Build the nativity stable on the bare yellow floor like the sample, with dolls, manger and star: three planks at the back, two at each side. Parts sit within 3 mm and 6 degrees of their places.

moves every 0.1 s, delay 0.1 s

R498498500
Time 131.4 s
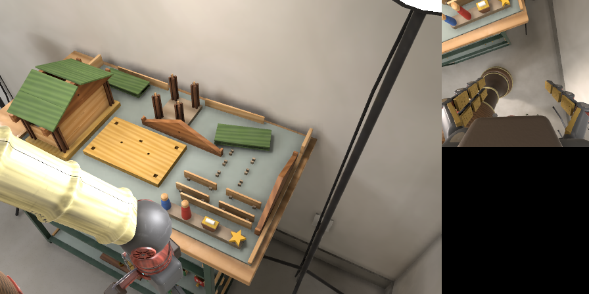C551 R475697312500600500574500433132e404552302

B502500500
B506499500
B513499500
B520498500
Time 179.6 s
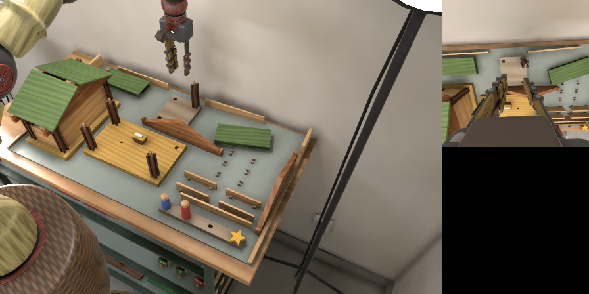C551 R470704498499600500590501456038e428583413

R521523505
R512513502
R505504501
hold
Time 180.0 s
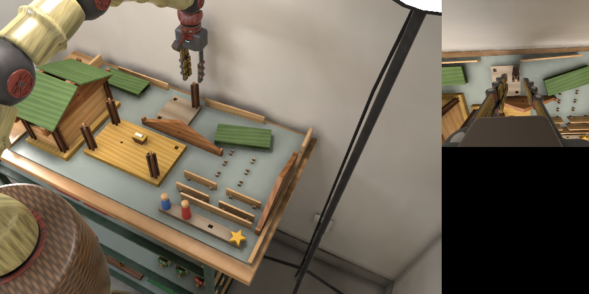C551 R478712501499600500590501456038e434595417

hold
hold
hold
R499498498
hold
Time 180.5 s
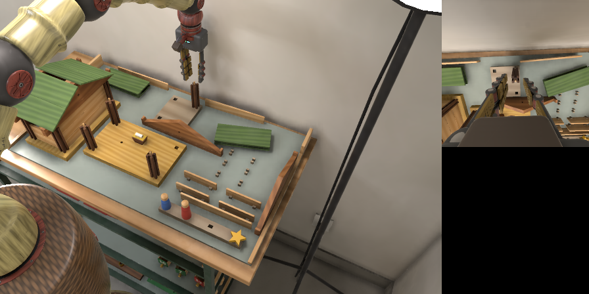C551 R478713501500600501590501456038e434595417

R499498498
hold
hold
R500504498
R500511497
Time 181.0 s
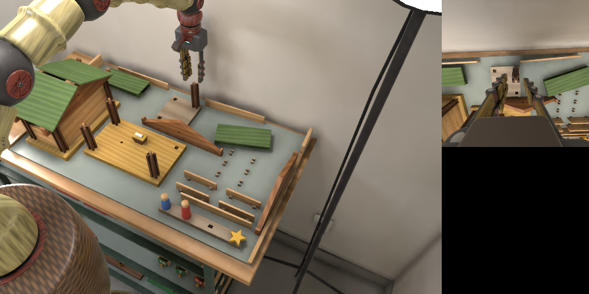C551 R478713501500600501590501456038e434595417

R500519497
R500523498
R500525498
R500524498
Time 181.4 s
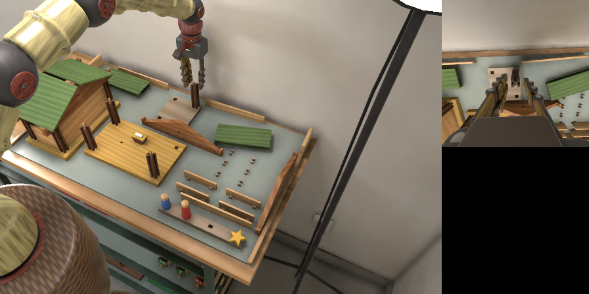C551 R478720501500600501590501456038e435599419

R499518498
R500511498
R500503498
hold
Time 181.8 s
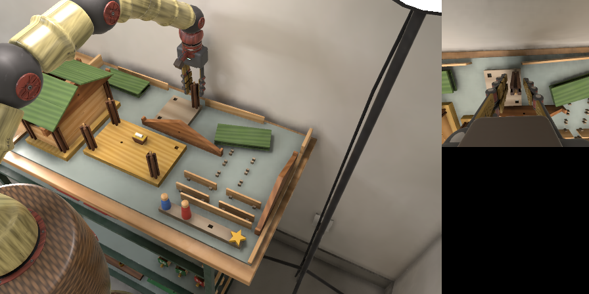C551 R478729501500600501590501456038e436605420

hold
hold
R500499499500500500462
hold
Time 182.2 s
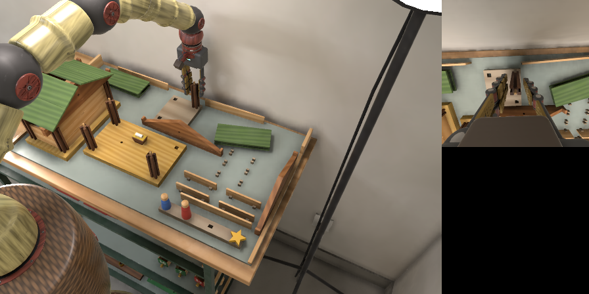C551 R478729501500600501590501456038e436605420

hold
hold
hold
hold
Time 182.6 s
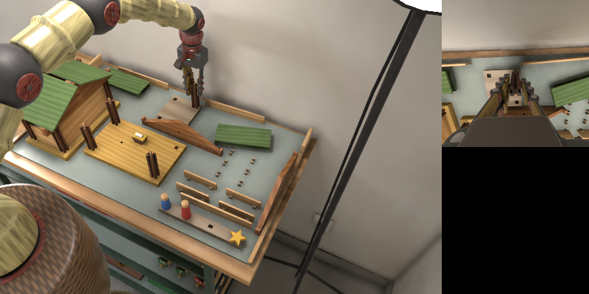C551 R478730501500600501590500456022e436605420

hold
hold
R500496498
R500490498
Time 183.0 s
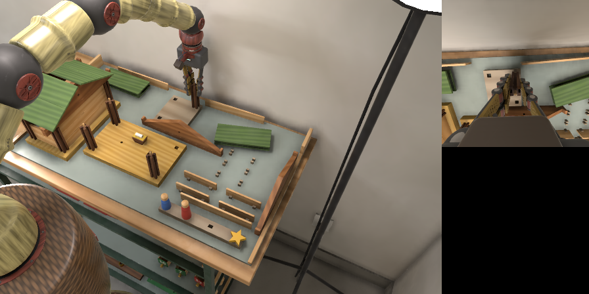C551 R478729501500600501590501456021e436605420

R500481498
R499467495
R498455490
R495447480
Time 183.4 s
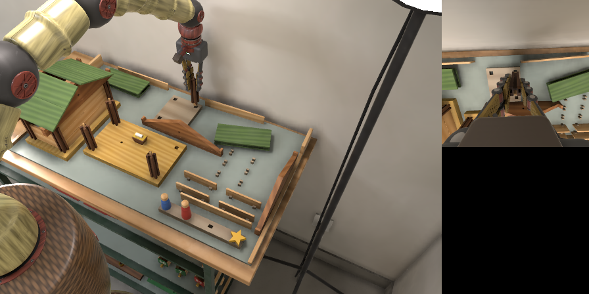C551 R478721500500600501590500456021e435600419

R492448468499500500500
R488457455
R486469445
R485484439
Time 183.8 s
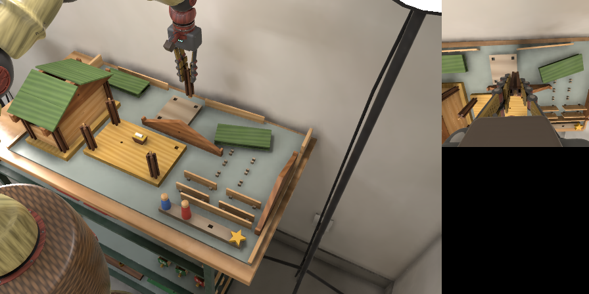C551 R474702486501600502590500456021e430580408

R484495439
R485508443
R487518450
R489531459
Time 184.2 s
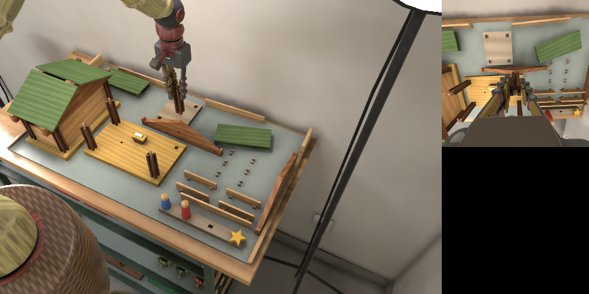C551 R468702462501600501590500456021e426566394

R491539468
R494539477
R497533485
R499522493
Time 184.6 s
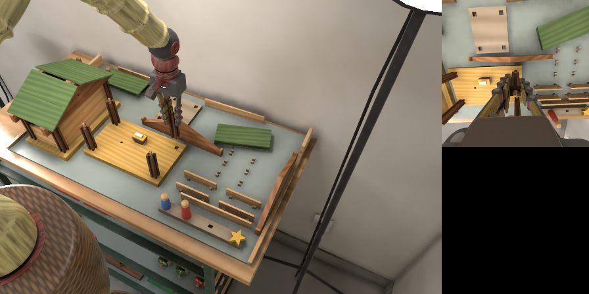C551 R465718451500600500590500456021e427568393

R499513497
hold
R499500498
hold
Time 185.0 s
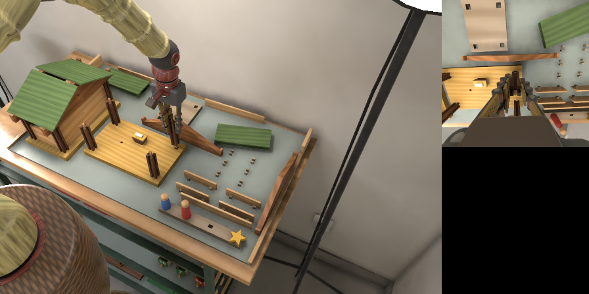C551 R464723450500600500590500456021e429572395

hold
R501500499501499500500
R501501499501499501500
R501502498
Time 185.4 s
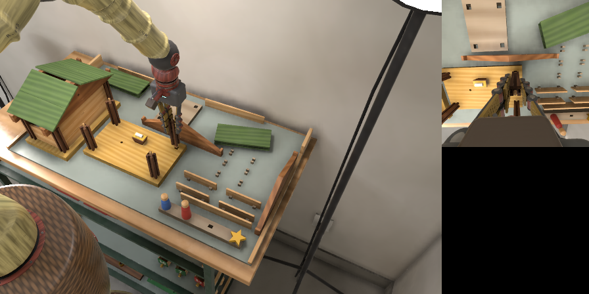C551 R464724450500600501590500457021e429572395

R500500498501500500500
hold
R500498499
hold
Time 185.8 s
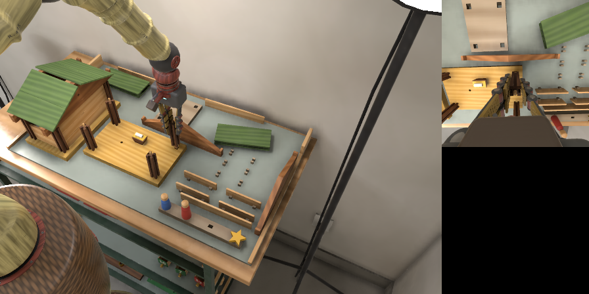C551 R464724450500600502590501457021e430572395

hold
hold
hold
R500499499
R500500499500500501500
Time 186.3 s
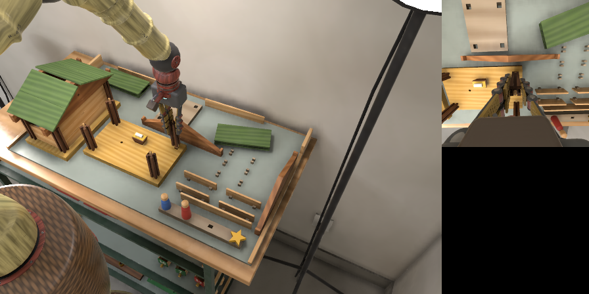C551 R465724450500600502590501457021e430572395

R500501499
R500502499
R500503498
R499504498
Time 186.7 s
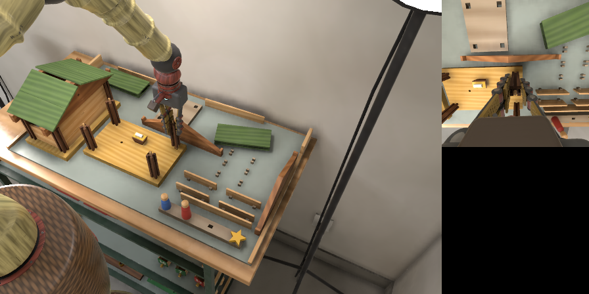C551 R465726450499600501590502457021e430573395

R499503498
R500503498
R500504498
R500504498
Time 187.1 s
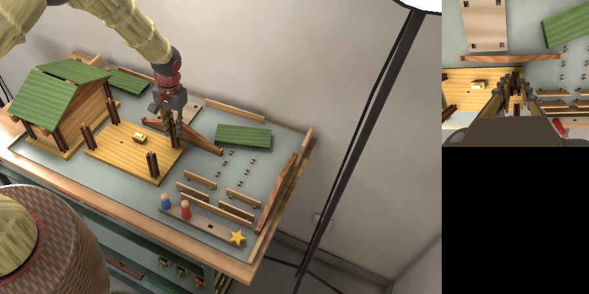C551 R465728450499600502590501457021e431574396

hold
hold
hold
R500499498500500500517
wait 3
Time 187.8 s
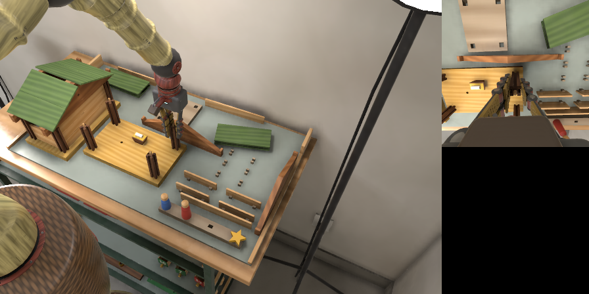C551 R465729450499600502590502457021e431575397

hold
R500498499
hold
hold
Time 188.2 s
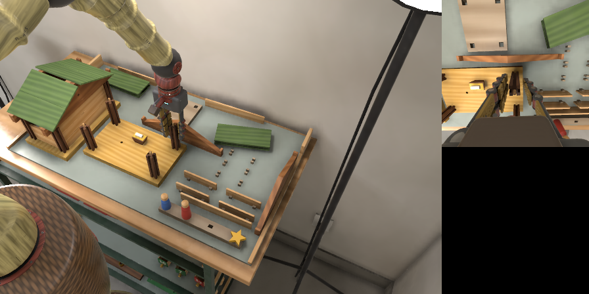C551 R465729450499600501590502457038e431576397

hold
R500498499
hold
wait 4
R500491498
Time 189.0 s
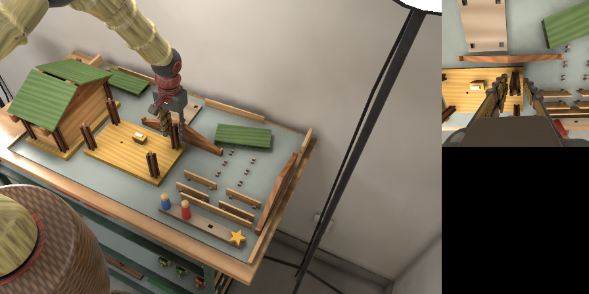C551 R465729450499600501590502457038e431576397

R500482498
R500467499
R500457497
R503455494500496500500
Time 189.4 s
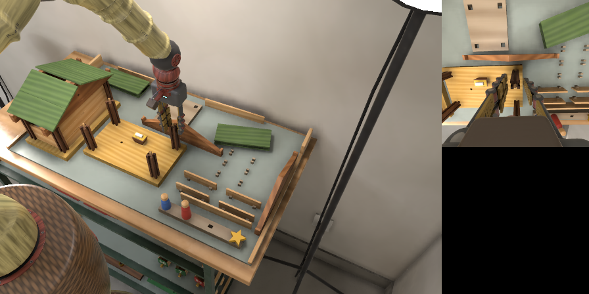C551 R465720450499600502590502457038e429571394

R505462487500492500500
R510476480500485500500
R515487473499479500500
R518496466499474500500
